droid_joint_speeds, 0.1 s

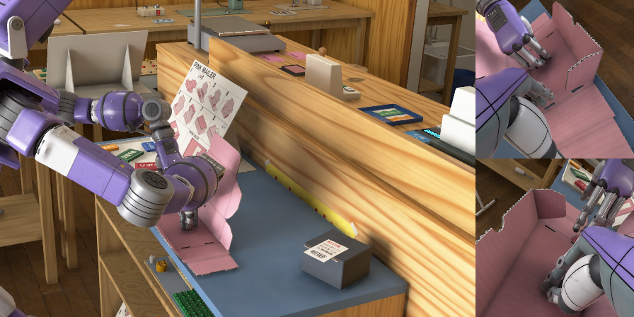R joints 81 41 -74 89 93 -56 -48, 482 -83 816, -2 1 -100, 9 100 0, 0, tips 13 41 121, 23 46 124, 4 48 124, -12 51 122. L joints 72 36 -53 92 77 -73 -48, 497 96 844, 5 10 -99, -4 99 10, 96, tips 15 12 123, 21 -106 124, 4 -106 125, -12 -107 122. Torso joints 433. Base. Camera -124 -1613 1670, 41 83 -37, 90 -43 3

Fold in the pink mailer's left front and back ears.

[0.00, 0.01, 0.00, 0.02, -0.01, 0.00, 0.01, 0.99, 0.000, 0.000, 0.000, 0.000, 0.000, 0.000, -0.004, 0.011, 0.010, 0.000, 0.000, 0.000, 0.23, -0.36, -0.14, -0.26, -0.21, -0.18, 0.22, 0.00, 0.000, 0.000, 0.000, 0.000, 0.000, 0.000, 0.011, -0.001, 0.002, 0.000, 0.000, 0.000, 0.000, 0.000, 0.000, 0.00]
